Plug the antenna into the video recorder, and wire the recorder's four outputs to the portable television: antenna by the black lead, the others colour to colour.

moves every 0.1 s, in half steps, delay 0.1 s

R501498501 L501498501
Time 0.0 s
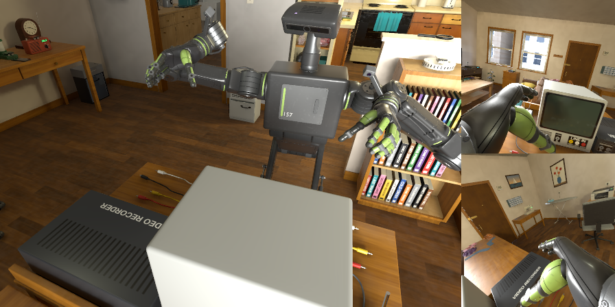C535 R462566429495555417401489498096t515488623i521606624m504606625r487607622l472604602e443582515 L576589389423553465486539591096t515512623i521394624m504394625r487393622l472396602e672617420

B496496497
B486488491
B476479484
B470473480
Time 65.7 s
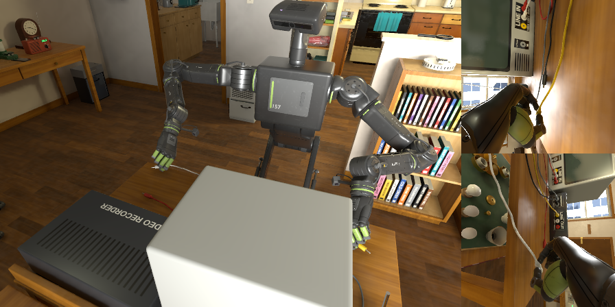C535 R435658454444578473538495408001t518535605i518558607m507544567r490540559l479539554e439601561 L588658367530578445586503552001t518466606i519442607m507456567r490460560l479460554e661633439

R507484499497490497500m500500497r500501498l500501498 L493484504500510506500
R504494499 Lm500499498r500499498l500499498
L500498500
Rt500505498m500501498r499501499l500501499
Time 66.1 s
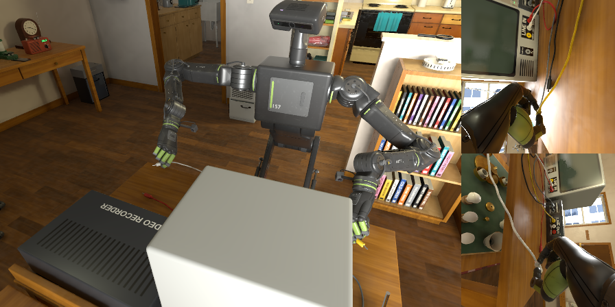C535 R436656453446579470542494410001t518534606i519558607m507544564r491541557l479540552e439601562 L587656367526579444588505548002t517466606i518443608m507456564r490459557l478459552e662632440

R501498501 Li501505498m500499499r500499499l500499499
hold
R501496499r500502499l500501499 L499498501
R504490487497496497500 L486492503499506504500r499499499
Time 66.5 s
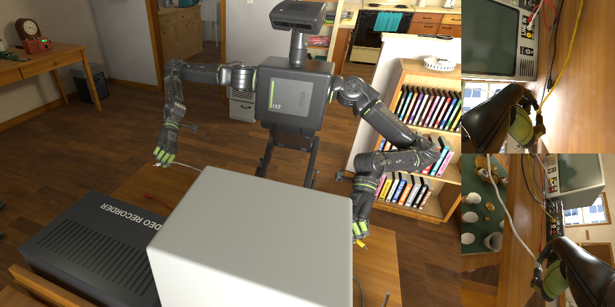C535 R437656453446579470542494410002t518534606i519558607m507545563r490542556l478541551e439601562 L587656367526579444588505548002t517466606i519443608m507455563r490458556l478458551e662632440

R509484472496488493500 L469484503499514507500
R511480458497482486500 L452478503499520510500
R513476445497476480500 L439474504500524514500
R516476439497474480500 L432476505500528514500
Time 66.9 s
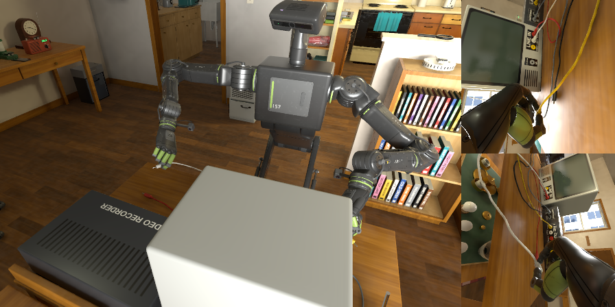C535 R439652444459583462553487416002t517534606i519558607m507545563r490543556l478542550e437599555 L576652368512580441593513535002t517466606i519443608m507455563r490457556l478458551e659633437

R516478436497474480500 L432478505499528516500
R517482438494476483500 L432484505499526516500
R517488438490476487500 L429488505499528516500t501493497i501506497
R517494438489476491500 L429496505500528514500t501494498i501505498r500499500
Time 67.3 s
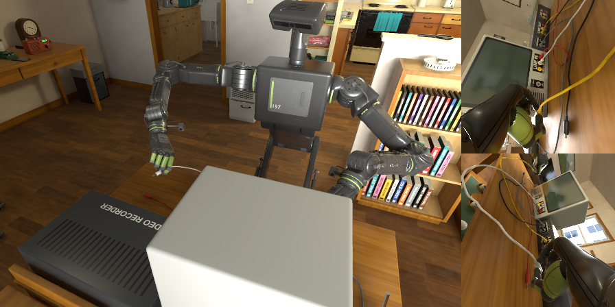C535 R443649429478585452565477428002t517534606i519558607m507545563r490543556l478542550e435597542 L559648369490579440596523514002t517466606i519443608m507455563r490457556l478458551e652634434

R519496436489476491500 L431498507500528514500t501494497
R521498436486478491500 L429498508499528516500
R520498438484478493500i501496499 L431500507497526514500
R517498438484478496500 L429500505497526514500
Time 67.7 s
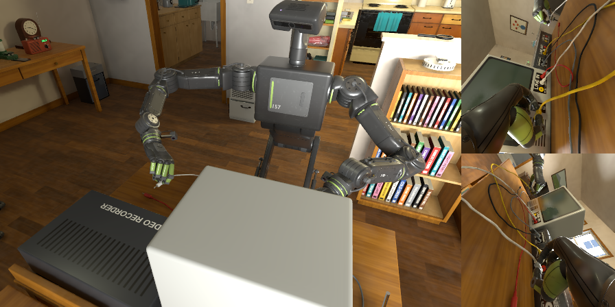C535 R448649414493581442575466443002t517534606i519558607m507545563r490543556l478542550e435603528 L542649370469577444594533494002t517466606i519443608m507455563r490457556l478458551e644635430

R517498438484478496500i500495498e516556436 L429500505499528516500
R519500436483480494500t501505498i500495498e523566432 L429500505499528516500
R516506439484480493500e530560425 L431504504500526514500i501505497
R510512445489484494500e534550427 L441512500499522513500
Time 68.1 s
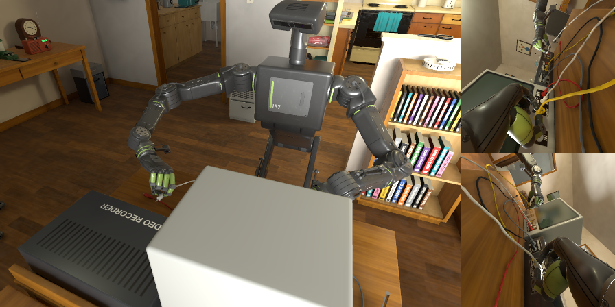C535 R452650399507573432581456460002t517534606i518557608m507545563r490543556l478542550e440616513 L525649371450572452587543475002t517466606i519443608m507455563r490457556l478458551e631638428

R506522455492488497500t502506497e536542434 L452520494499516510500t502493497i501506497
R503524472496494499500e530532453 L472526491499508504500t502492496i501507496
R500520486t501506497 L489524491t501495497i500505497m500500499
R500510494 L499512496
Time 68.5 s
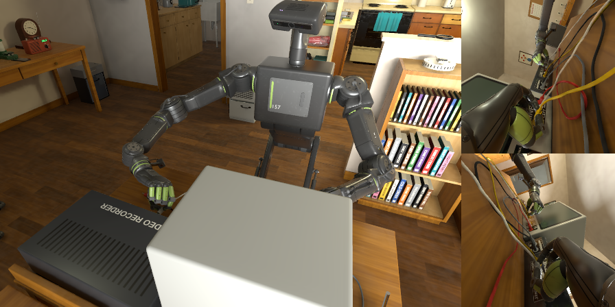C535 R452655392513571430581453467002t518534606i518557608m507545563r490543556l478542550e446623502 L517655370444570456583547469002t518466606i519443608m507455563r490457556l478458551e622641428

R501504496 L500504497t501494497
Li501504498
hold
L501498501
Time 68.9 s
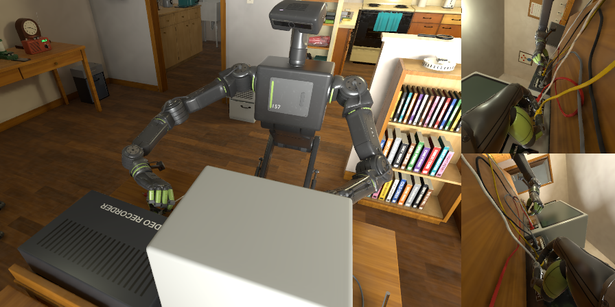C535 R452656391512571430582453466002t518534606i518557608m507545563r490543556l478542550e446623501 L517655369444570456583547469002t518466606i519443608m507455562r490457556l478458551e621641428

R501496501
hold
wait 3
R504496501
hold
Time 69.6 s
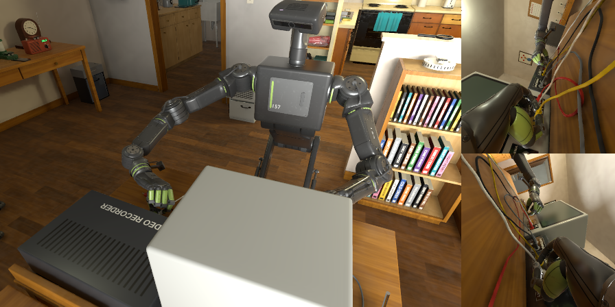C535 R452656391512571430582453466002t518534606i518557608m507545563r490543556l478542550e446623501 L517655369444570456583547469002t518466606i519443608m507455562r490457556l478458551e621641428

hold
hold
R503496500 L500498500499500501500
R504496496 L499498499496500501500
R506496492 L496496499494500503500
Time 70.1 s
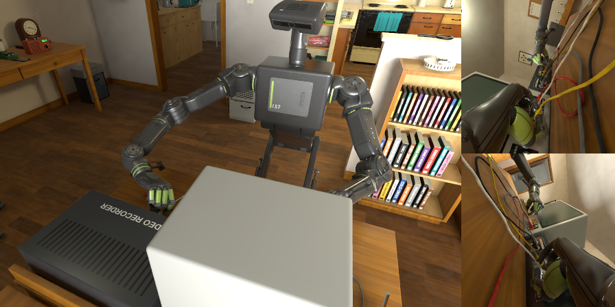C535 R452655391512571430582453466002t518534606i518557608m507545563r490543556l478542550e447623501 L517655369443569455582547468002t518466606i519443608m507455562r490457556l478458551e620641428

R506496492 L496496499493500504500
R504496493 L496498499494500503500
R506498494 L497498497
R504498496 L497496497
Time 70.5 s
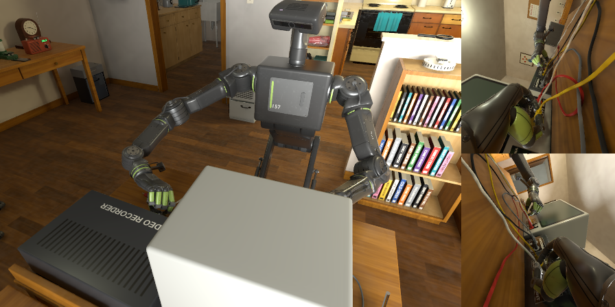C535 R453655389512571430582453466002t518534606i518557608m507545563r490543556l478542550e448623499 L515655368442566452581547466002t518466606i519443608m507455562r490457556l478458551e619642429

R501498496 L497496497
R501496496 L497496497
R501496496 L499496496
R500496497 L500498497
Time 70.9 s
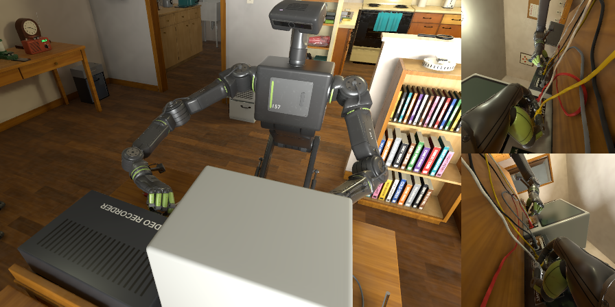C535 R453656388512571430582453466002t518534606i518557608m507545563r490543556l478542550e449623497 L514655367442566452582547466002t518466606i519443608m507455562r490457556l478458551e617642428

R500496497 L501498499
hold
hold
Rt500507497i501494497
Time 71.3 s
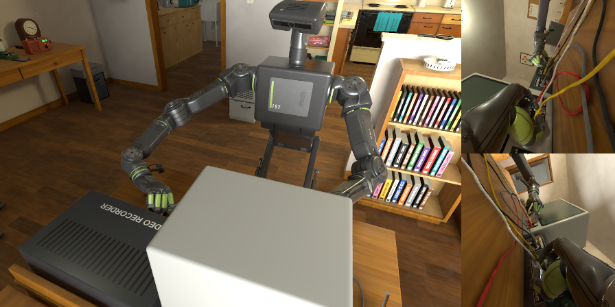C535 R453656387512571430582453466002t518534606i518557608m507545563r490543556l478542550e449623496 L514655366442566452581547466002t518466606i519443608m507455562r490457556l478458551e617642428

Rt500508496i501493496
Rt501509495i502492495
R501498499499500501500t501515492i503487492m500500501r500500501l501500501 L501498499t501491496i501507497m500500501
R500496497496502501500t501517490i503485490 L501498496497498500500t501490495i501508496
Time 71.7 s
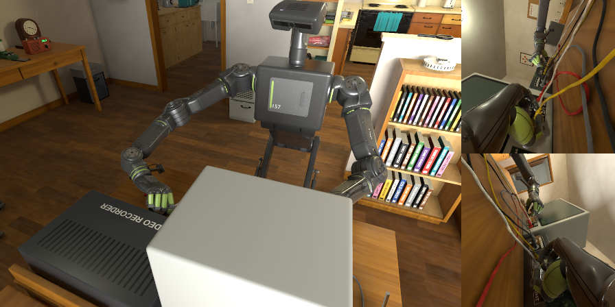C535 R453656387512571430582453466002t519534606i519557608m507545563r490543556l478542550e449623496 L514655366442566452582547466002t518466606i519443608m507455562r490457556l478458551e617642428

R497496497496504501500t501516492i503486492m500501500 L501496496t501489494i502509495
R496496496494504503500t501518490i503484490r500500499 L501496493499498501500t501488494i502510495
R497496494494502503500t501520488i503483488 L501496493497498503500t501486493i502512493
R497498494494502503500t502521486i504481486 L501498493t501484491i502514491
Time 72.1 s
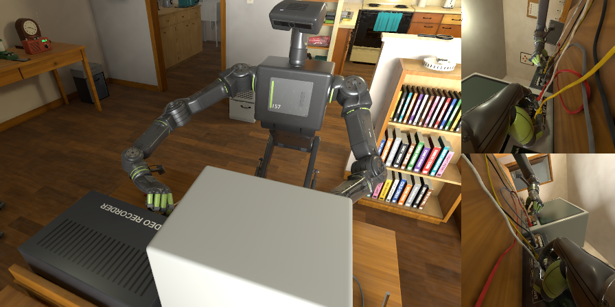C535 R452655386509568428582453466002t519535607i519557608m507545563r490543556l479542551e449624497 L514655365442565450582547467002t519466606i519443608m507455563r490457556l478458551e617642429

R497496494494504503500 L501498493496498501500t501482490i503516490
R499496493494504503500 L500496492t502480488i504518489
R497498492494504503500i504481487e507514496 L499498490497498500500t502478486i505519487
R496498490494504503500e510518493 L500498489496498501500
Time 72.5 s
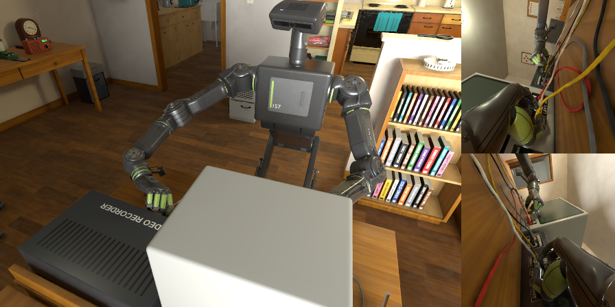C535 R452655385507566425582453467002t520535606i519557608m507546563r490543556l479542551e449626497 L514655365442563449582547466002t519465607i518443608m507455563r490457556l478458551e616642429

R494498489 L499498487t501478486
R494498489497502500500 L497498486i504519487m500500499
R494498489 L497498486
R494498489 L499498487
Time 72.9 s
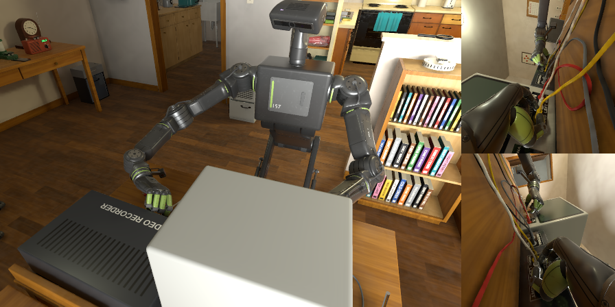C535 R451655384506564423582453467001t521535606i519557607m507546563r490543556l479542551e451627496 L514655363442562447582547466002t520465606i519443608m507455563r490457556l478458551e615642429

R494498489 L499498490
L499498490
hold
hold
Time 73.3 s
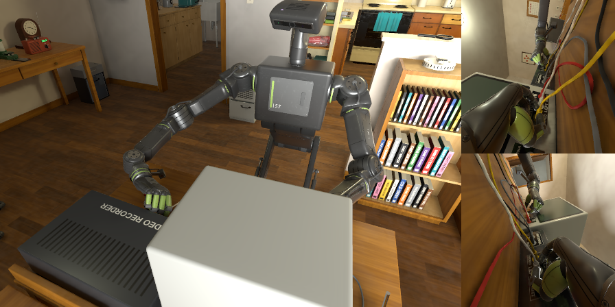C535 R451655384506564423582453467002t521535606i519557607m507546563r490543556l479542551e451627496 L514655363442562447582547466001t521465606i519443608m507455562r490457556l478458551e614642429

R497498494t498521487 L499498493
R501498499 L500498497
R503498503 L501498501
R504498507 L504498504
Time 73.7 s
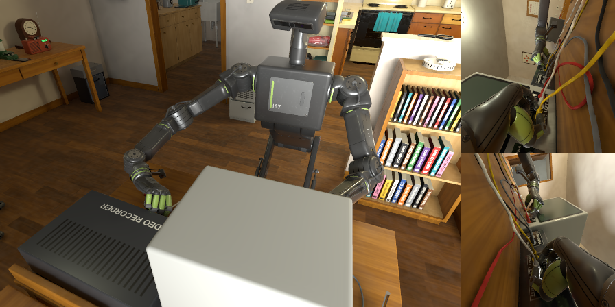C535 R451655384505564423581453466001t521535607i518557608m507546563r490543556l479542551e450627497 L514655363442562447582547466001t520465607i519443608m507455562r490457556l478458551e615642429

hold
R506498506t498519487i504482487l500500499
Rt498515491i503485490m500500499r499501499 L501498504t499480487i503518488
Rt498510494i502489493m500500498 Lt499484490i503515491
